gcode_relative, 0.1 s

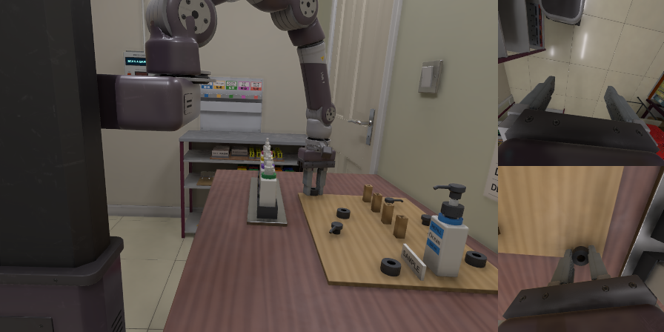R 296 -519 23, 0 0 -100, -23 97 0, 29. L 442 245 273, 0 0 -100, 0 100 0, 94. Base. Camera -554 -312 310, 97 -2 -25, -1 -100 4

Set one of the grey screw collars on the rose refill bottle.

T1 G91 G1 X1.6 Y2.0 Z16.3 A0.0 B-0.1 C6.9 S19.3
